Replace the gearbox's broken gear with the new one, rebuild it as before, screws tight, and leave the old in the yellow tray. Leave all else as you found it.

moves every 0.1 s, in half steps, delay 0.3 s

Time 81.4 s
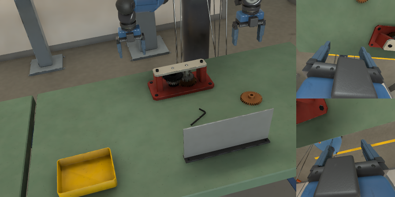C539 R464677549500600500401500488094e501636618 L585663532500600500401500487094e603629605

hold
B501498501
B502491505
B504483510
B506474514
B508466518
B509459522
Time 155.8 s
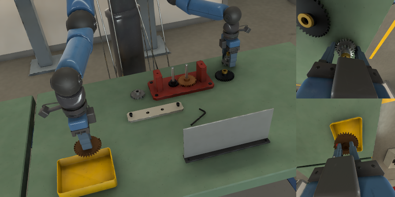C539 R436667408500600500522500402025e432607488 L574698554500600500477500597063e519636612

L428436453
L416456445
L411470441
L409476440
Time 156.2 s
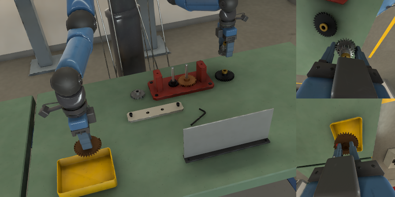C539 R436667408500600500522500402025e432607488 L565681548501600500477500597063e520636613

L409480440
L407480440
L408482441498502501500
L412488443
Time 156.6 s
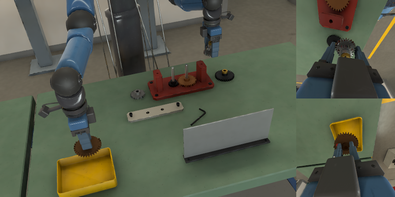C539 R436667408500600500522500402025e432607488 L546675535501600500477500597063e523636608

L428498453
L452506470
L476508486
L492502496
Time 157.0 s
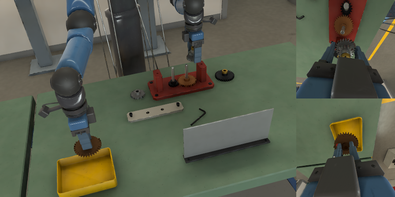C539 R436667408500600500522500402025e432607488 L526672523501600500478500598063e523635599

hold
hold
L500498500
L500500500
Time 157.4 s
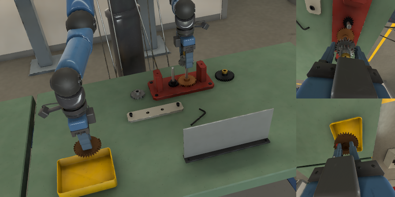C539 R435667408500600500522500402025e432607488 L522674519501600500478500598063e523635597

L502504499
L503508500501500502500
L501512502
L500520503
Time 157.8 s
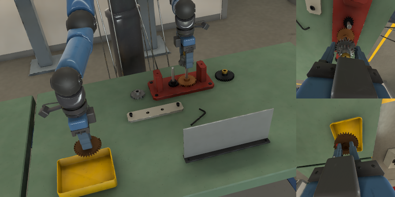C539 R435667408500600500522500402025e432607488 L522674519501600500478501598063e523635597

L501534502
L501542502
L501544502
L501540502
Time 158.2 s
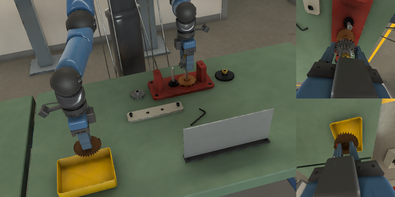C539 R435667408500600500522500402025e432607488 L522679519500600500478500598063e523635598

L501532502
L501524502
L501518502
L501510502
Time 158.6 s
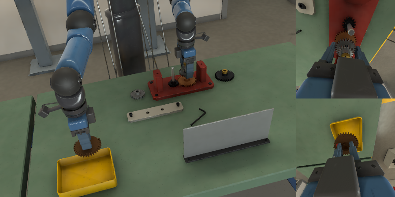C539 R435667408500600500522500402025e432607488 L522688519500600500478500598063e523635599

hold
L501498502
hold
hold
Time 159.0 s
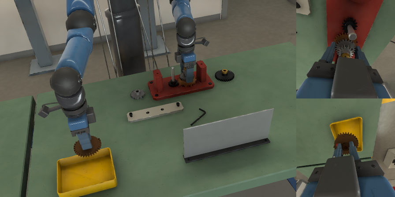C539 R435667408500600500522500402025e432607488 L522692519500600500478500598063e523635599

L501500502500500500512
hold
hold
hold
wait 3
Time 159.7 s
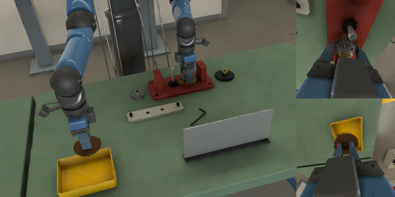C539 R435667408500600500522500402025e432607488 L522692519500600500478500598075e523635599

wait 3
L501492502500500500519
L501480502
L511472504
L532472507
